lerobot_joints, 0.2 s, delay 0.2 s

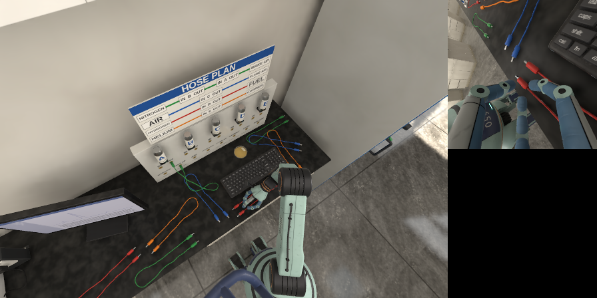R joints 37 40 116 43 63 11, 304 -83 57, -5 74 -67, 4 -67 -74, 28, tips 0 -22 147, 19 11 146, -19 11 146. Torso joints 268. Base. Camera 168 169 1216, 39 -26 -89, -54 -84 1
{"j1.pos": 37.2, "j2.pos": 39.5, "j3.pos": 116.3, "j4.pos": 43.5, "j5.pos": 63.5, "j6.pos": 11.4, "grip.pos": 19, "thumb_x.pos": 0.0, "thumb_y.pos": -22.0, "thumb_z.pos": 146.5, "index_x.pos": 18.6, "index_y.pos": 10.8, "index_z.pos": 146.4, "middle_x.pos": -19.0, "middle_y.pos": 10.7, "middle_z.pos": 146.4, "t1.pos": 268.0, "forward.pos": 0.0, "left.pos": 0.0, "turn_left.pos": 0.0}

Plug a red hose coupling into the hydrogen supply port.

{"j1.pos": 36.6, "j2.pos": 40.6, "j3.pos": 116.1, "j4.pos": 43.4, "j5.pos": 62.2, "j6.pos": 10.8, "grip.pos": 19, "thumb_x.pos": 0.0, "thumb_y.pos": -21.8, "thumb_z.pos": 146.1, "index_x.pos": 19.0, "index_y.pos": 11.1, "index_z.pos": 146.0, "middle_x.pos": -18.7, "middle_y.pos": 10.7, "middle_z.pos": 146.4, "t1.pos": 268.0, "forward.pos": 0.1, "left.pos": 0.0, "turn_left.pos": 0.0}
